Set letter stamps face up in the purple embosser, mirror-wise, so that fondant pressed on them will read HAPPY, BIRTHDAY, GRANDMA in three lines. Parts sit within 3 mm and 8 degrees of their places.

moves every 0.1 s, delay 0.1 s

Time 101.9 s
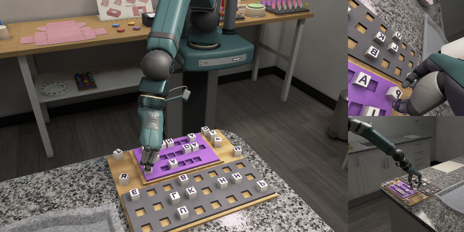C532 R483625394479597510501511401014t515526624i515568625m507543574e512519486

hold
Ri500496500
Rt500503500i500495500
Rt500503500
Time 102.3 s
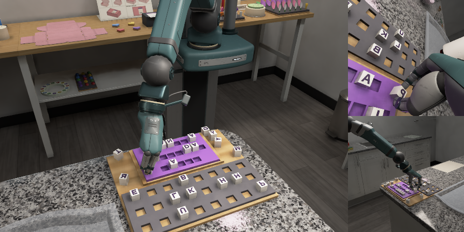C532 R483628394479597510500510401009t515530624i515564625m507543574e511521485

Ri501495500
Ri500497499
Rm500500497
R500499500t500505499i500495499
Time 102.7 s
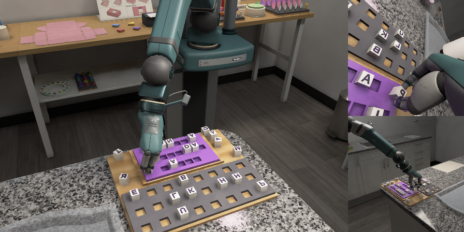C532 R483628394479597510500510401007t515530624i516562626m507543574e511520485

R500491500i501495499m500500497
R501482501500499500500m500500497
R508483504498496503500
R517490508495492505500
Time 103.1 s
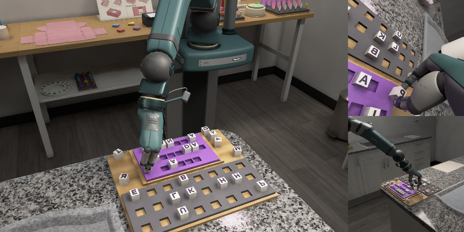C532 R483624394479597510501510401007t515531624i516561626m507544570e512519486

R528495513492486509500
R536496516490483512500
R539500518488481514500
R539504518488482514500
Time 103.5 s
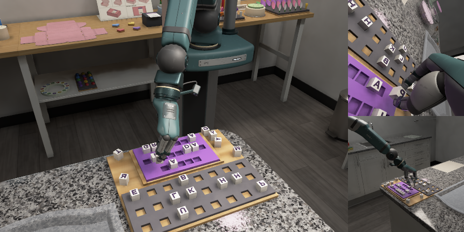C532 R493621398468595495517501402007t515530624i516561626m507544569e517512493

R533506515490485511500
R524505511493489508500
R513504506496494505500
hold
